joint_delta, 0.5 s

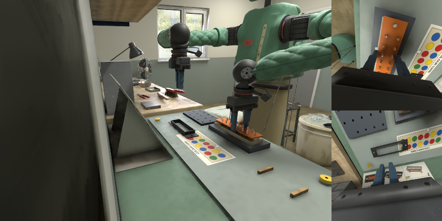R joints 88 15 -92 82 -92 87 -102, 844 99 1070, 0 0 -100, 20 98 0, 13. L joints 80 58 -98 108 -101 75 129, 724 331 925, 0 0 -100, 98 -21 0, 49. Torso joints 782. Base. Camera 1299 706 1193, -50 -81 -30, -84 54 -3

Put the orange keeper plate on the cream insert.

R485491495489487490712556 L514507512508515520496516 B500500500
